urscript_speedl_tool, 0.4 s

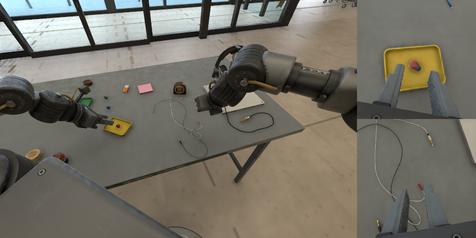R 102 417 445, -15 83 54, 96 0 27, 22. L -295 468 427, 38 79 47, 78 0 -63, 34. Base. Camera 1363, 0 73 68, 100 0 0

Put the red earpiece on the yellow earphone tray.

speedl(in_tool([0.000, 0.000, 0.000, 0.00, 0.00, 0.00]), a=5) # right
rq_move(204) # right
speedl(in_tool([-0.009, 0.000, -0.088, 0.00, 0.00, 0.00]), a=5) # left
rq_move(176) # left
set_base([0.000, 0.000, 0.000])
